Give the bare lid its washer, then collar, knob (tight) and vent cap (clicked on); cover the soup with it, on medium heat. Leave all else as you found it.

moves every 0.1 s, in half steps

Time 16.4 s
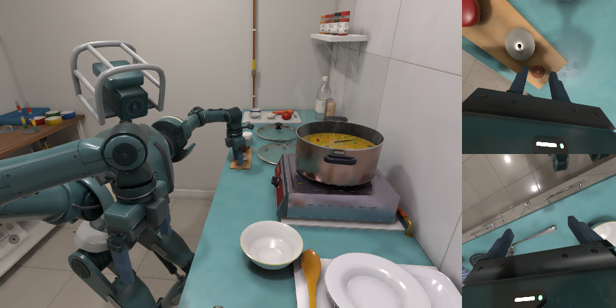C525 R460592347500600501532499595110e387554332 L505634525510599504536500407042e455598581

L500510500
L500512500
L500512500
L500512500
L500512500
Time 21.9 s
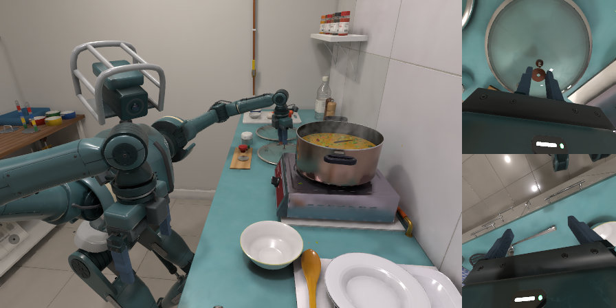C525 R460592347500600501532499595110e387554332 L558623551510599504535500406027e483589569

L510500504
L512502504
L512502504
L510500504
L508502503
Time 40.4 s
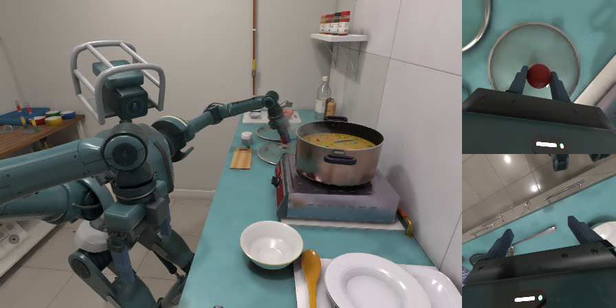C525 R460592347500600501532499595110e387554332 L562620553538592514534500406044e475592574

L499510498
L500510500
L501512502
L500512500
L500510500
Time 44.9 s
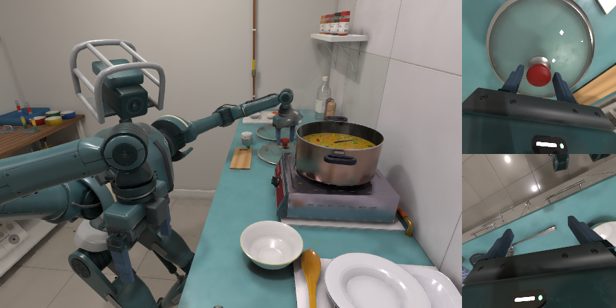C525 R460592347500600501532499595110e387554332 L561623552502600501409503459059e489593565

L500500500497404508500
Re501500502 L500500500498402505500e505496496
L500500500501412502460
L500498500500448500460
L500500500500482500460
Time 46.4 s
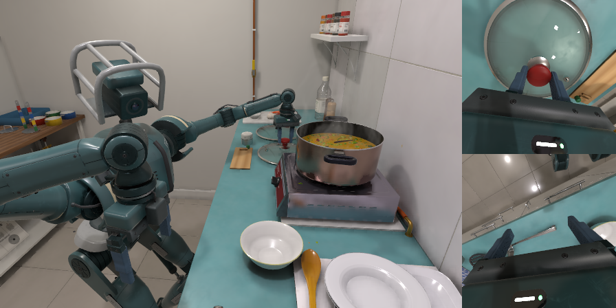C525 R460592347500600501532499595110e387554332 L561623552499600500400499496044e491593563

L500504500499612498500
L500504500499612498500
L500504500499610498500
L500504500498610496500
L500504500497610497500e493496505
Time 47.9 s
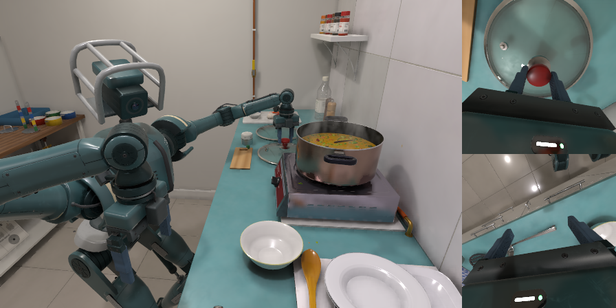C525 R460592347500600501532499595110e387554332 L561623552501600500600499507044e490592565

L499504498499610503500
Re501500502 L499504498499610503500e502494499
L499504498501612502500
L499504498501610502500
L500504500500600500500
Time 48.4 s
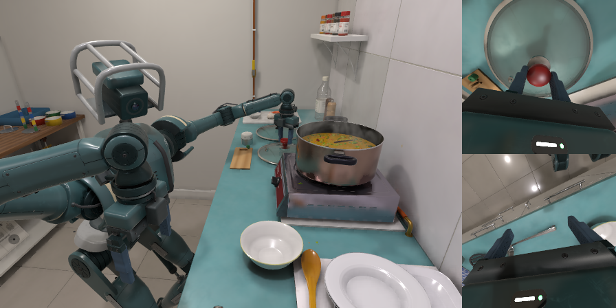C525 R460592347500600501532499595110e387554332 L561623552500600499558499418044e490591564

L500504500500562500500
hold
hold
L500504500500506500500
L499504498500544500500
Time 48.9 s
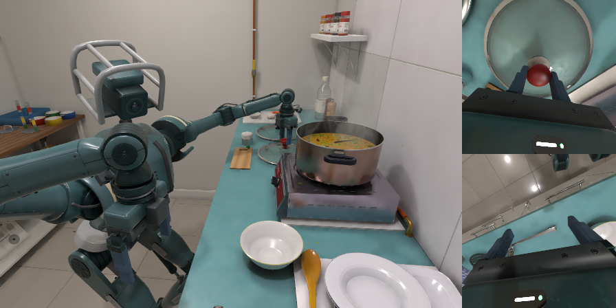C525 R460592347500600501532499595110e387554332 L561623552500600499537499407044e490591564

L499504498502578499500
L499504498502560499500
L498504501501524502500
hold
hold
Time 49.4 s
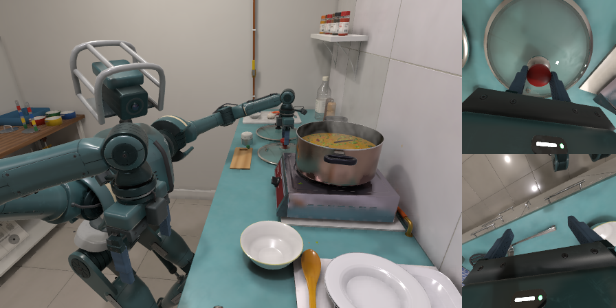C525 R460592347500600501532499595110e387554332 L561623552500600500502500400044e490592564

L500500500500500500500
hold
hold
hold
L500502500503452501510
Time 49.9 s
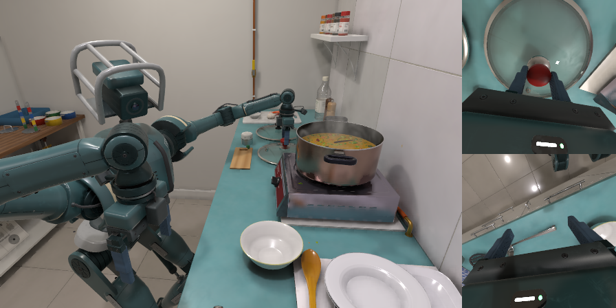C525 R460592347500600501532499595110e387554332 L561623552500600500506500400044e490592564

L498504501503406501509
L498504501501390502500
L500502500501390502500
L500500500501390502500
L500500500501388502500
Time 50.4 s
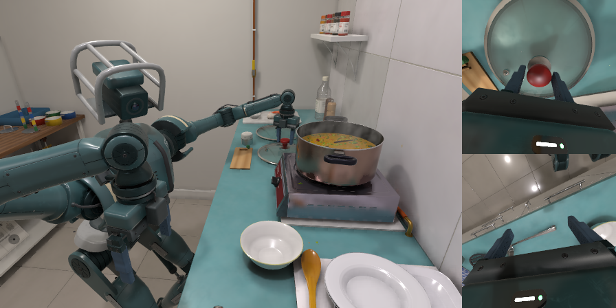C525 R460592347500600501532499595110e387554332 L560624552499600500588500453053e491593564

L500500500501388502500e496496500
L500500500501390502500
L500500500502390499500
L500502500501390502500
L500500500501388502500
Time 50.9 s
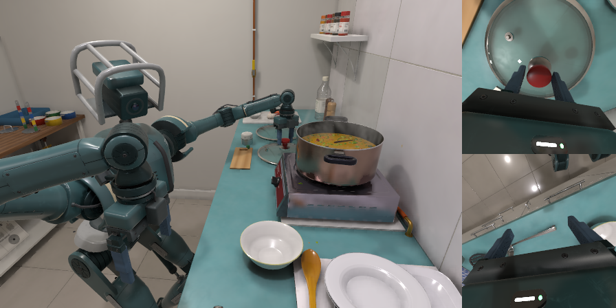C525 R460592347500600501532499595110e387554332 L560624552500600499590501543053e490593564

L502500499500388500500
L500500500500390500500
L500500500501390502500e497496499
L500500500501390502500
L500500500500388500500
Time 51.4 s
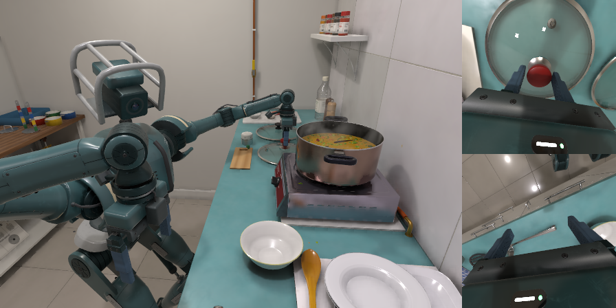C525 R460592347500600501532499595110e387553332 L561624552500600499509501600053e490593564

L500500500500388500500
L500500500501388502500
L500500500501390502500
L500500500500390500500e497498499
L500500500500390500500
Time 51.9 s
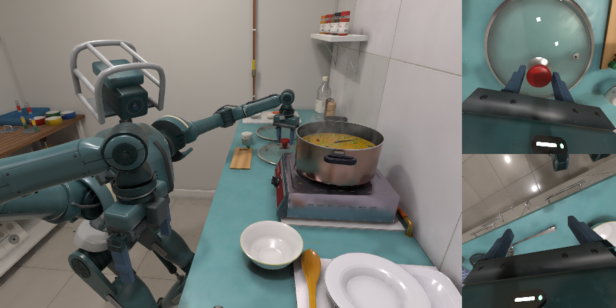C525 R460592347500600501532499595110e387553332 L561624552501600500414501550053e490593564

L500500500500390500500
L500502500501388502500
L500500500500388500500
L500500500500388500500e501498502
L500500500500390500500
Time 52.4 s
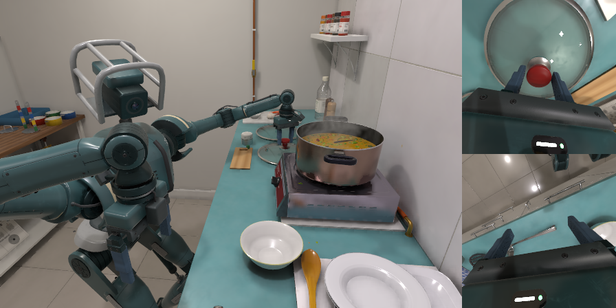C525 R460592347500600501532499595110e387553332 L561624552501600500413501451053e490594564

L500498500501390502500
L500500500501406502460
L500500500500480500460
L500500500499564498460
Re501500502 L500500500499604498490e495494504
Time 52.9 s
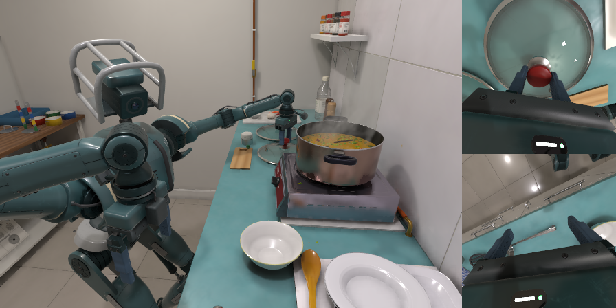C525 R460592347500600501532499595110e387553332 L561624552500600501429501430044e491594564

L500500500499612498490
L500500500499612498490
L500500500499612498500
L500500500499612498500
L500500500499610498500
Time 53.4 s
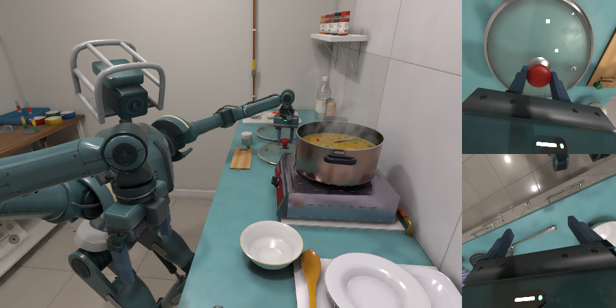C525 R460592347500600501532499595110e387553332 L561624552500600500403500526044e490594564

Re501500502 L500500500499610498500e497494503
L500500500499612498500
L500500500497612499500
L500500500497612497500
L500500500497610497500
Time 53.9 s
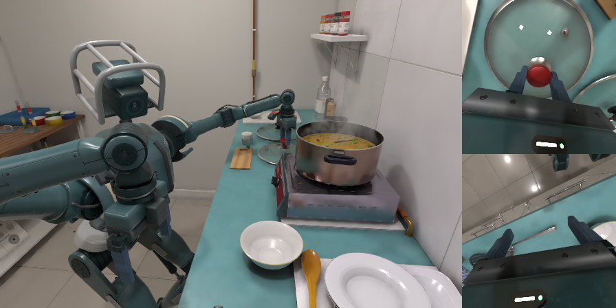C525 R460592347500600501532499595110e387553332 L560624552500600500473499596044e490593564

L502500499497612497500
L502500499496612500500
L500500500496612500500e498494501
L499500498496610500500
L497500499496610500500
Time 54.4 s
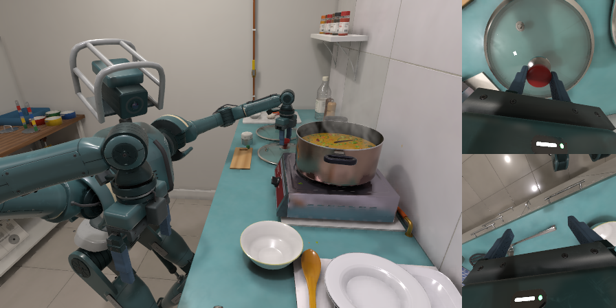C525 R460592347500600501532499595110e387553332 L561624552500600501570499572044e490593564

L499500498496612502500
L500500500498614501500
L500500500498612501500
L498500501499610503500
Re501500502 L500500500500610500500e500492500
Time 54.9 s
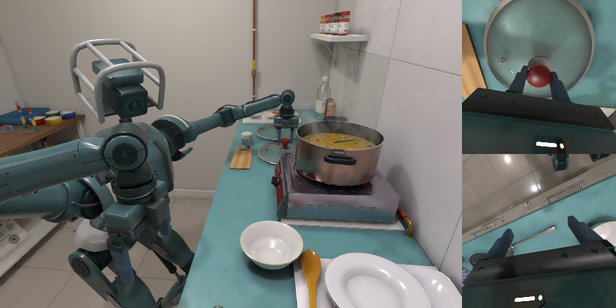C525 R460592347500600501532499595110e387553332 L561624552500600500594500467044e490593564

L500500500500612500500
L500500500500612500500
L500500500500612500500
L500500500500612500500
L500500500499604498500
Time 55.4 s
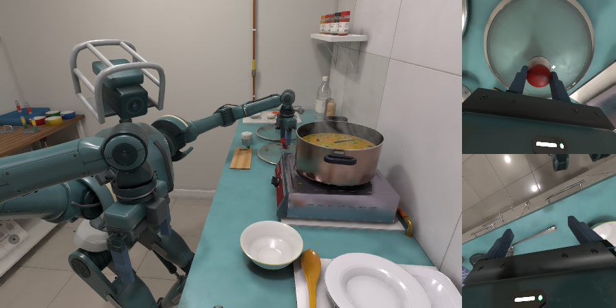C525 R460592347500600501532499595110e387553332 L561624552499600500519501402044e490592564

L500500500499564498500
L500500500500524500500
hold
hold
L500500500500452500510
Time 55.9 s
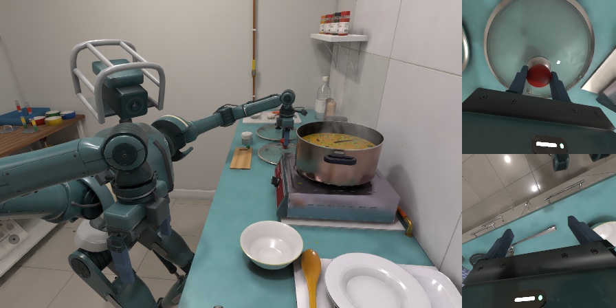C525 R460592347500600501532499595110e387553332 L561624552500600501499501400044e490592564

Re501500502 L500500500500406500509e497496503
L500500500500390500500
L498498501502390499500
L498500501502390499500
L500500500500390500500
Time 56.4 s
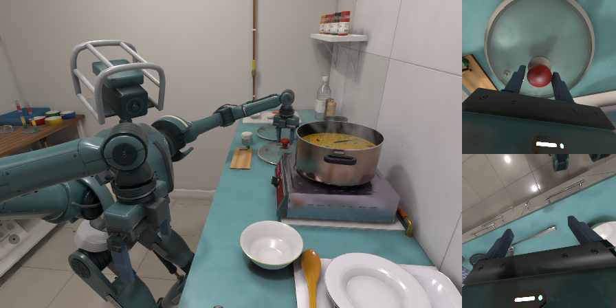C525 R460592347500600501532499595110e387553332 L560624552500600501587500451053e490592564

L500500500500388500500
L500500500500388500500
L500500500500390500500e499494498
L500500500501390502500
L500500500501388502500
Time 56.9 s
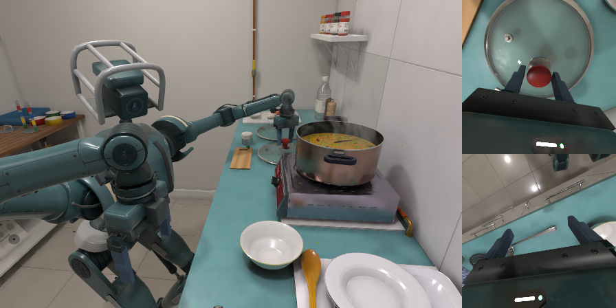C525 R460592347500600501532499595110e387553333 L560624552500600501591500541053e490592564

L500502500502390499500
L500500500502390499500
L500500500500388500500
L500500500500388500500
L500500500500390500500e499496498
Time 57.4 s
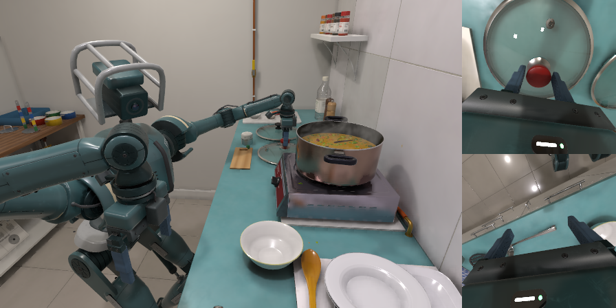C525 R460592347500600501532499595110e387553333 L560624552500600501500499600053e491593564

L500500500500390500500
L500500500500388500500
L500500500500390500500
L500500500502388499500
L500500500503388501500
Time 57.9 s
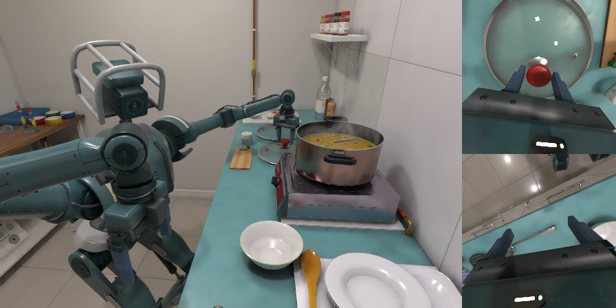C525 R460592347500600501532499595110e387553333 L560624552500600501414499551053e491594564

L500500500501388502500
L500500500500388500500e499498503
L500500500502390499500
L500500500502390499500
L499502498500390500500
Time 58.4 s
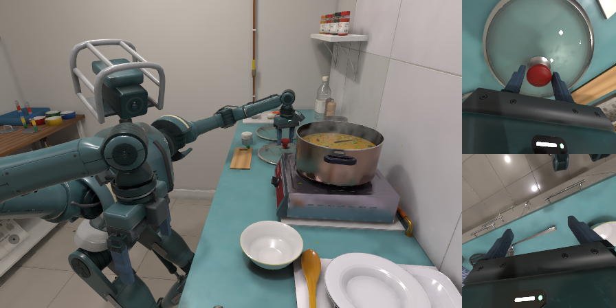C525 R460592347500600501532499595110e387553332 L560624552499600501412500452053e491594563

L500500500500388500500
L500498500500404500460e499498503
L500500500500480500460
L500500500500564500460
L500500500500604500500
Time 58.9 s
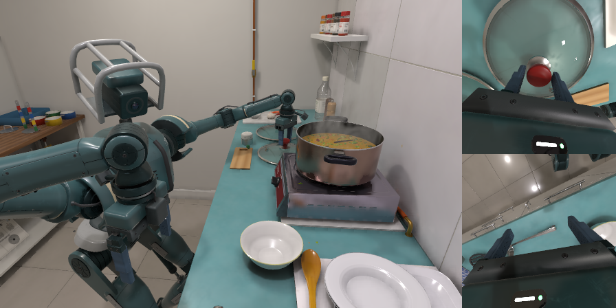C525 R460592347500600501532499595110e387553332 L560624552499600500422500438053e491594563

L500500500499610498500
L500500500499612498460
Re501500502 L500500500500610500490e498494501
L500500500500610500490
L500500500498610501490
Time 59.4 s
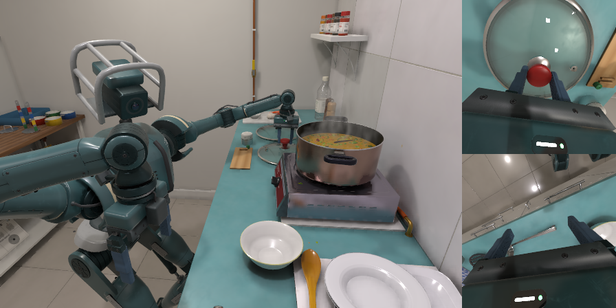C525 R460592347500600501532499595110e387553333 L561624552500600501403499526044e491593564

L500500500498612501500
L500500500500612500500
L500500500500612500500
Re501500502 L498500501498612501500e497494503
Re503506497 L498500501498612501500
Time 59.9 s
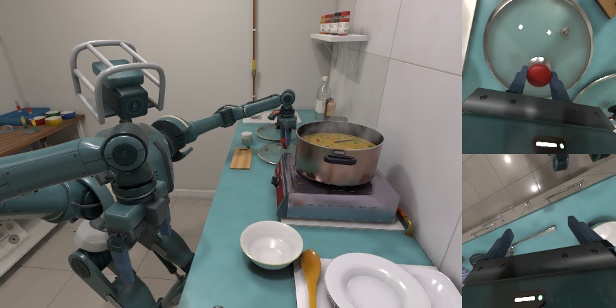C525 R460592347500600501532499595110e387553333 L561624552499600501484499599044e491593564

L500500500498610501500
L500500500498612501500
L500500500498612501500
L500500500498612501500
L500500500498612501500
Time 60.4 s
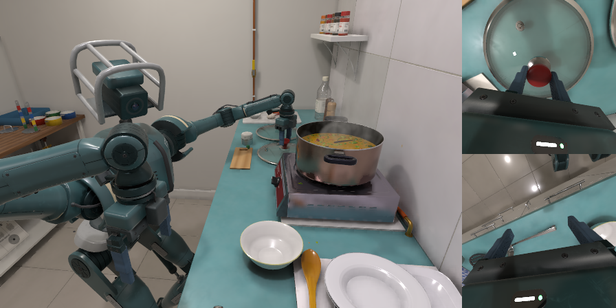C525 R460592347500600501532499595110e387554332 L560624552500600502577499564044e490593564

L500500500498612501500
L500500500498612501500e500494500
L500500500499610503500
L500500500499610503500
L500500500499610503500
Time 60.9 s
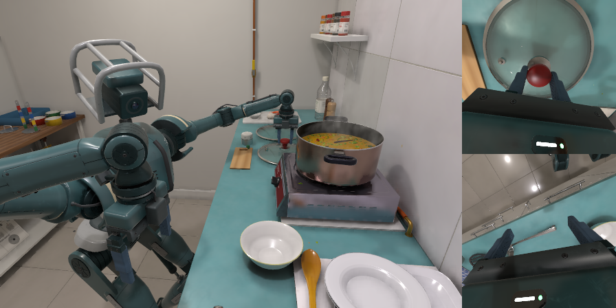C525 R460592347500600501532499595110e387553332 L561624552501600501597499476044e490593565

L500500500499612503500
L499500498499612503500
Re501500502 L499500498501612502500e502494499
L499500498501612502500
L500500500500604500500
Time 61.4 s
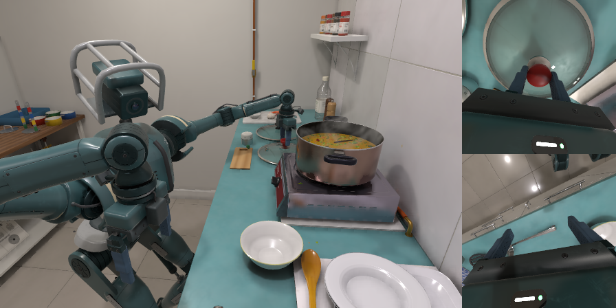C525 R460592347500600501532499595110e387553332 L561624552500600500518500402044e490592564

L500500500500566500500
hold
hold
hold
L500500500500454500510
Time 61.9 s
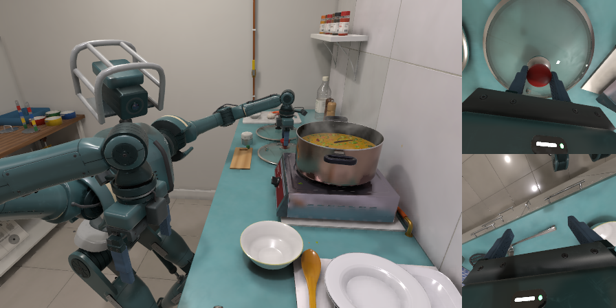C525 R460592347500600501532499595110e387553332 L561624552500600500503500400044e490592564

L500500500501408502509
L500500500501390502500
Re500502500 L500500500503390501500e500496500
L500500500503388501500
L500500500500388500500
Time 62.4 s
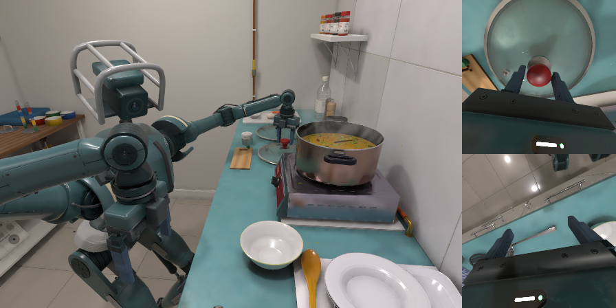C525 R460592347500600501532499595110e387554332 L561624552499600501581501442053e490592564

L500502500500388500500
L500500500501388502500
L500500500501390502500
L500500500500390500500
L500500500500390500500e496498502
